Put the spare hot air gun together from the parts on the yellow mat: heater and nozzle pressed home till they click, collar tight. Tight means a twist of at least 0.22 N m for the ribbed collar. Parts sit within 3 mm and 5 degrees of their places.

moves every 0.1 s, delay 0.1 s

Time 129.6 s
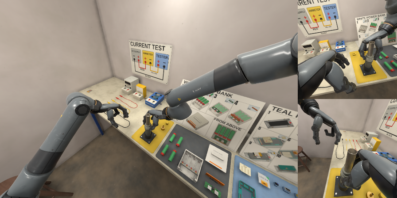C538 R498616336460589479453500588034t515522623i526571625m506572624r487540562e572506290 L461604338540589479453500412060t517492624i527415625m506415625r487460566e398608258 E503538

R502500500500520501500
R503500500500520501500t507530491i499486496r500501497
R503500500500520500500
R503500500500520500500t509529491 L501500500
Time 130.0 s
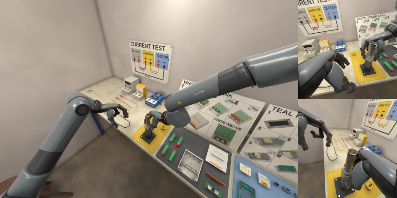C538 R498616336455589491481500598033t513522623i526571625m506573625r487541558e576507289 L461604338540589479453500412060t517492624i527415625m506415625r487460566e398608257 E503538

R503500500500521500500t510529491r500501499
R504500500500521500500 L502500500
R504500500500517500500m500482493r500501499
R505500500
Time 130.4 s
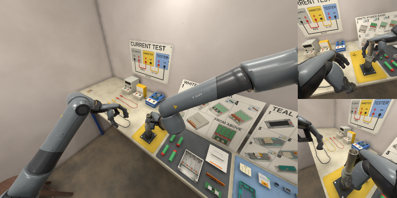C538 R498616336455589504508500600033t513523623i526570624m506574625r487542557e578510291 L462604338540589479453500412060t517492624i527415625m506415625r487460566e398608257 E503538

Rt511528491
hold
L502499500
Rt506515497i499493498m500490497
Rt499500500i500499500m500499500
Rt500499500i500501500m500501500
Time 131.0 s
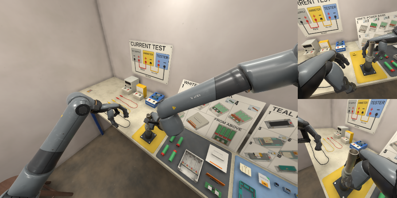C538 R498616336455589505511500599034t513522623i526570625m506574625r486543556e577511291 L462604339540589479453500412060t517492624i527415625m506415625r487460566e398608257 E503538

Rt500499500i500501500m500502500
R502500500t500499500i500501500m500503500 L500500499
R500500500t499499500i500501500m500503500
Rt501493500i501507500m500506500r500499504
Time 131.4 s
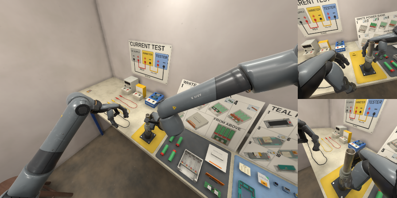C538 R499616336455589506513500599040t513519623i526574625m506577625r486543556e577511291 L461604338540589479453500412060t517492624i527415625m506415625r487460566e398608257 E503538

R499500500t503492500i501508499m500503499r500499505 L499500500
Rt503495500i500505499r500500506
Rt502499500i500501500r500499505
Rr500499505
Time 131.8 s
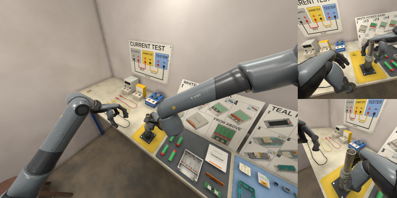C538 R498616336455589506513500599052t516512623i527581624m506580625r487542562e577511291 L461604338540589479453500412060t517492624i527415625m506415625r487460566e398608257 E503538

L501500500
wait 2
Rt501501500 L500499500
R503499499t501496500i500504500m500504500
R507498499
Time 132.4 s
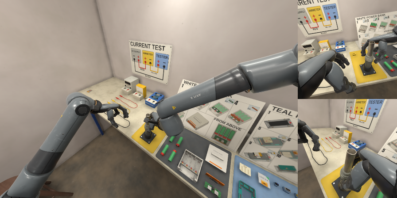C538 R498616336455589506513500599051t516513623i527580625m506580624r487541566e577511291 L461604338540589479453500412060t517492624i527415625m506415625r487460566e398608257 E503538

R514497499500499500500
R521496500500498499500 L501500500
R523495504501495497500
R521497510501490494500
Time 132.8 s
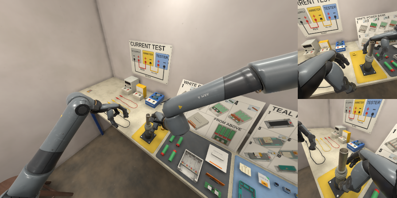C538 R504614336456589505512500599058t517509623i527584625m506584624r487541566e582509288 L461604338540589479453500412060t517492624i527415625m506415625r487460566e398608257 E503538

R518499514501487492500
R518499516501485491500
R518503518501484491500 L499500500
R518510518501484491500
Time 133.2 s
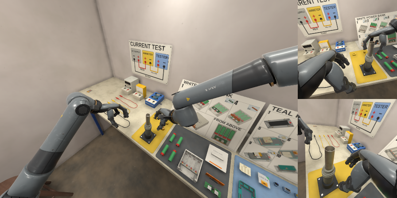C538 R513614341465594499493498600059t517509623i527584625m506584624r487541566e580503284 L461604338540589479453500412060t517492624i527415625m506415625r487460566e398608257 E503538

R519519517501485491500
R518526516501486492500
R515524513501488493500
R511514509501492495500
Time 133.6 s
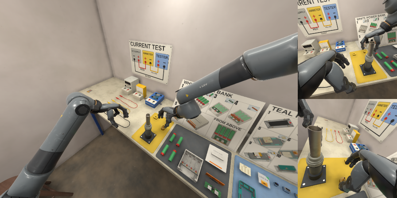C538 R522622348478597494469499595059t517509623i527584625m506584624r487541566e570503289 L461604339540589479453500412060t517492624i527415625m506415625r487460566e398608258 E503538

R506505504501496497500
hold
R500500500
R500500500500500500500
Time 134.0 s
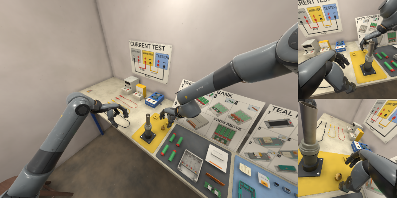C538 R525626351484598493462500592059t517509623i527584625m506584624r487541566e568506291 L461604339540589479453500412060t517492624i527415625m506415625r487460566e398608258 E503538

hold
R499502500t500507500i500495500m500495500
R499505499
R498510499i500495500m500495500
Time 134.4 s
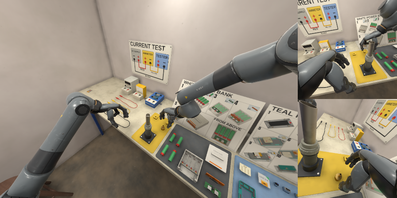C538 R525626351484598493461500592056t517510623i527583625m506583624r487541566e568506291 L461604338540589479453500412060t517492624i527415625m506415625r487460566e398608257 E503538

R498517499t500504500i500495500m500495500
R497520499t500504500i500495500m500495500
R497521499i500495500m500495500
R497518498t500503500i500495500m500495500
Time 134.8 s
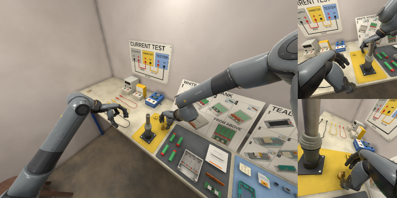C538 R524633350484598493461500592042t517517623i526576625m506576624r487541566e571512294 L461604338540589479453500412060t517492624i527415625m506415625r487460566e398608257 E503538

R498513498t500503500i500495500m500495500
R499507499t500503500i500495500m500495500
Rt500504500i500495500m500495500
R500501499500499500500i500495500m500495500
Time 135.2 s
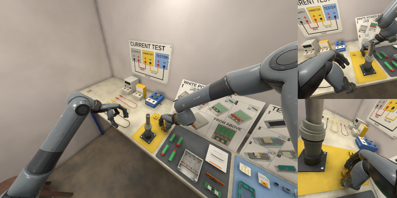C538 R523639350484598493461500592033t517521623i526570625m506570624r487541566e574518296 L461604338540589479453500412060t517492624i527415625m506415625r487460566e398608257 E503538

Rt500504500i500495500m500495500
Rt500504500i499495500m500495500
Ri499495500m500495500
Rt500499500i500499500m500495500
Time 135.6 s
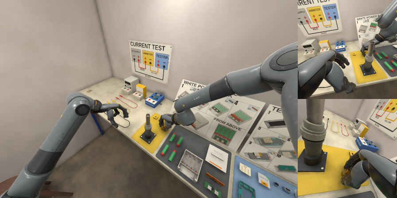C538 R523639350484599494461500592023t517525623i525564625m506565625r487541566e574518296 L461604339540589479453500412060t517492624i527415625m506415625r487460566e398608257 E503538

Rm500495500
Rm500494500
R501501499
Rm500494499
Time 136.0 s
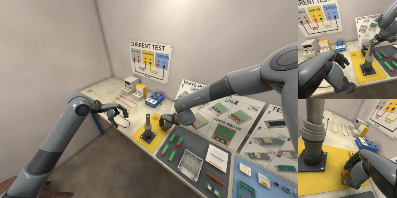C538 R523638350484599494460500592022t517524623i525563625m506561625r487541566e574518296 L461604339540589479453500412060t517492624i527415625m506415625r487460566e398608257 E503538

Rt500506499i500497499m500497498 L501500500
Rt501514497i499493498m500495497r500500498
Rt501521495i499490497m500493496r500500497e507505500 L500500500
Rm500492496
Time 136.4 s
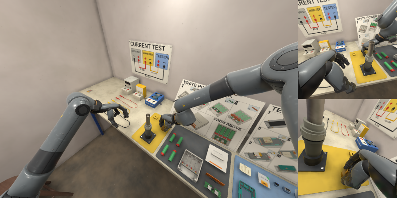C538 R523639350484599493460500592018t517526623i525562624m506559624r487541565e576519296 L461604339540589479453500412060t517492624i527415625m506415625r487460566e398608258 E503538

Rt502519495i499489497m500491496r500500497e509506499
Rt502516496i499491497m500492497r500500497
Rt502514496m500493497e511507499
Rt502516496r500500497e515510498
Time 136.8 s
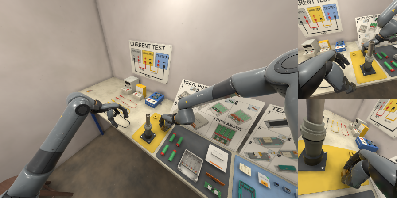C538 R523638350484599493461500592017t517527623i525562625m506559624r487541562e578520296 L461604339540589479453500412060t517492624i527415625m506415625r487460566e398608258 E503538

Rt501515496e517512497
Rt502517495m500493497r500501497e520515496
Rt502519495i499490497m500492497e525520494
Rt502517495i499491497m500493497e526524493
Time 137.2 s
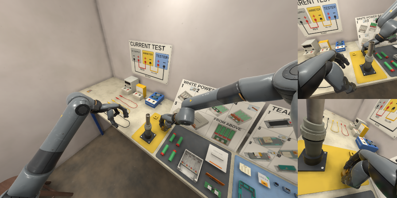C538 R523639350484599493461500592017t517526623i525561624m506558624r487541558e585525295 L461604339540589479453500412060t517492624i527415625m506415625r487460566e398608258 E503538

R501501500t502514497i499492498m500494498r500501499e527527491
Re525528490
Re523528489
R501501500t501517496i499490497m500493497e520529489
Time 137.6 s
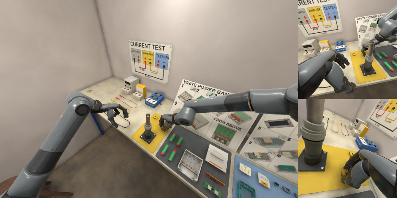C538 R523638350484598493460500592017t517526623i525562625m506558625r486542557e597536291 L461604339540589479453500412060t517492624i527415625m506415625r487460566e398608258 E503538

Rt501519494i499489496m500492496e516529490
R501501500e513528491
R502496500500501500500t502519494e509514492
R501489500e505501495
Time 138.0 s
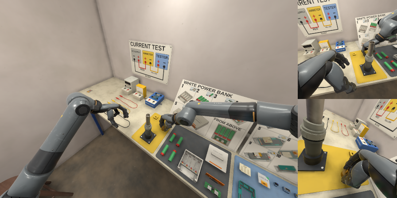C538 R523639350484598493460500592017t516527623i525561625m506559625r486543557e604549286 L461604339540589479453500412060t517492624i527415625m506415625r487460566e398608257 E503538

R499477500t502514497i499492498m500494498e503491496
R498467500t502513497
R499462499i499492497
R500459499
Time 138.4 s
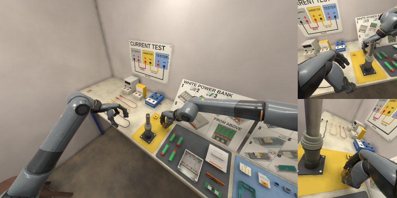C538 R523629350484599493461500592017t516527623i525562625m506559625r486543557e606545283 L461603338540589479453500412060t517492624i527415625m506415625r487460566e398608258 E503538

R500458500t502515496i499491497m500494497
R498458500t502514497i499492498
R494458497
R488459494m500495498
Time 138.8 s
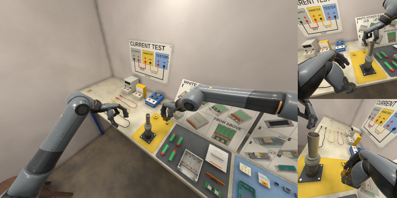C538 R523611350484599494461500592017t517526623i525562625m506558625r486543557e609538279 L461603339540589479453500412060t517492624i527415625m506415625r487460566e398608258 E503538

R479460489
R470461484500499499500e489479506
R466469483501499498500t502515496i499491497m500494497
R467479483t502514497m500495498
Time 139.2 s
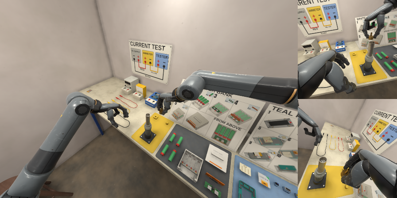C538 R512591344485599494461500592017t517527624i525562625m506559625r486543557e604529281 L461604339540589479453500412060t517492624i527415625m506415625r487460566e397608257 E503538

R475489487t502516496i499490497m500494498
R485496492t502518495i499490496m500493497
R494499497t502516496
R498500499t502514496i499492497m500495497
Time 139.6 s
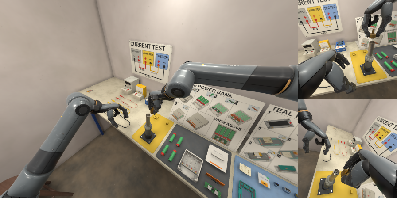C538 R503587340486599494461500592017t517527624i525562625m506558625r486543557e601527284 L461604339540589479453500412060t517492624i527415625m506415625r487460566e398608257 E503538

Rm500495498
hold
hold
R499500499500500501500
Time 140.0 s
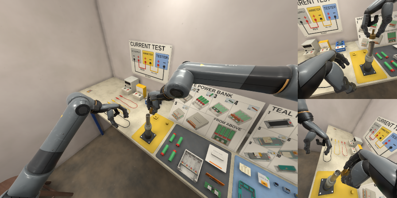C538 R503587339486599494460500592017t517527623i525562625m506559625r486543557e601527284 L461604339540589479453500412060t517492624i527415625m506415625r487460566e398608257 E503538

R497501498499500502500
R494502497497500504500
R492502497497499506500
R494502497497499505500
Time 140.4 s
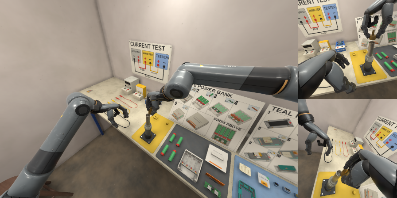C538 R501588338481598492460500592017t517527623i525562625m506559625r486543557e601529285 L461604339540589479453500412060t517492624i527415625m506415625r487460566e398608257 E503538

R496501498498500504500
R498501499
R499502499500500501500
R501503500499500503500
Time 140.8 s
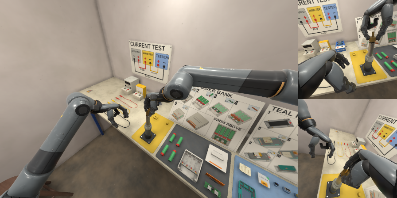C538 R499588338477597489460500592017t517527623i525562625m506559625r486543557e601530285 L461604339540589479453500412060t517492624i527415625m506415625r487460566e398608257 E503538

R502504501498500505500
hold
R500501499499500501500
R498501499
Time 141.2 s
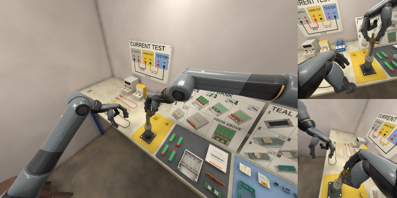C538 R499590338472595488460500592017t517527623i525562625m506559625r486543557e602532284 L461604339540589479453500412060t517492624i527415625m506415625r487460566e397608257 E503538

R496501499t501513497
R497501499
hold
R499501499501500498500
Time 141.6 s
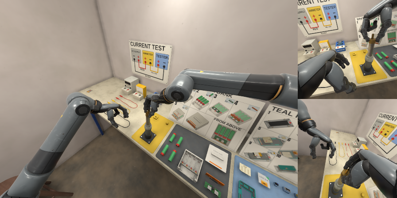C538 R498590337472595487460501592018t517526623i525562625m506559625r486543557e602532285 L461604339540589479453500412060t517492624i527415625m506415625r487460566e398608257 E503538

R498501498502500495500
R497501499503500492500
R497501499504500491500t502516496i499490497m500494497
R499501499504500492500t502518495m500493497
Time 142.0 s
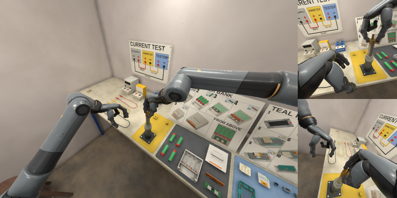C538 R498591337479597490460501592017t517526623i525562625m506559625r486543557e600530286 L461604339540589479453500412060t517492624i527415625m506415625r487460566e398608257 E503538

R500501499503500494500t502520494i499489496
R500502500t502517495i499490497
Rt502518495i499489497
Rt502519494i499489496
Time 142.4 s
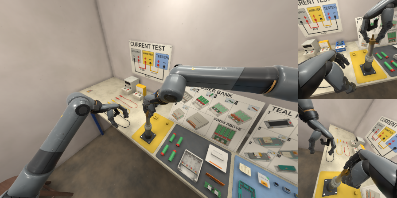C538 R498591337487599494460500592017t517527623i525562625m506558625r486543557e597527288 L461604339540589479453500412060t517492624i527415625m506415625r487460566e398608257 E503538

Ri499488496m500492497 L500500500
Rt502521493i499487495m500491496
R500503500t503527490i499484494m500488494
R500506500t504528490
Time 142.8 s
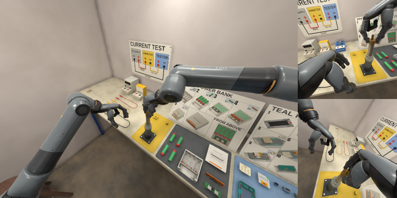C538 R498591337488599494460500592017t517527623i525562625m506558625r486543557e597527288 L461604339540589479453500412060t517492624i527415625m506415625r487460566e398608257 E503538

R500508500i499483494
R500509500
R501509500
R501511500e498500501
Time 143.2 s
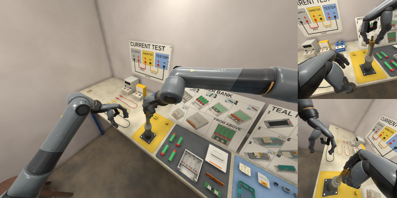C538 R498592337487599495460500592016t516527623i525561625m506558624r486543557e597528288 L461604339540589479453500412060t517492624i527415625m506415625r487460566e397608258 E503538

hold
hold
hold
hold
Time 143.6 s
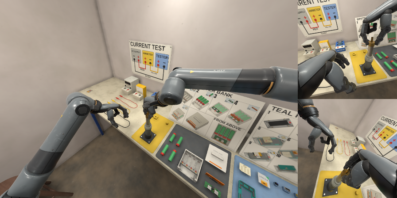C538 R498593337487599495460500592016t517527623i525561625m506558624r486543557e596527288 L461604339540589479453500412060t517492624i527415625m506415625r487460566e398608258 E503538

R500502500
R500499500
R500498500
hold
hold
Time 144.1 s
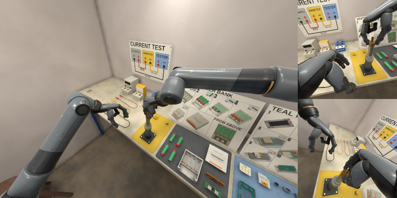C538 R498593337488599494460500592016t517527623i525561625m506558625r486543557e597527288 L461604338540589479453500412060t517492624i527415625m506415625r487460566e398608257 E503538

Rt502515496i499491497m500494497
Rt500499500i500499500m500499500
Ri500501500m500501500
Rt500499500i500502500m500502500
Rt500499500i500502500m500502500
Rt500498500i500502500m500503500
Rt500493500i501508500m500513500r500499504
Rt500495500m500511499r500498506
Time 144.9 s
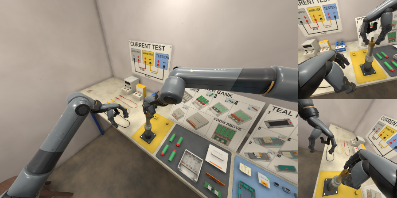C538 R498593337487599494460500592023t516524623i525565625m506561625r486543557e597527288 L461604338540589479453500412060t517492624i527415625m506415625r487460566e398608257 E503538

Rt500498500r500498507
Rt500502500r500499505
Rr500500504
hold
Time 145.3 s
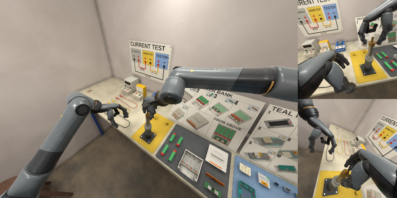C538 R498593337487599494460500592036t517520623i526572625m506572624r487540564e597527288 L461604338540589479453500412060t517492624i527415625m506415625r487460566e398608257 E503538

hold
R503498501t500495500i501505499m500505500
R507494502t500489500i501511499m500511500
R515485502499500502500t500484500i501515500m500515500
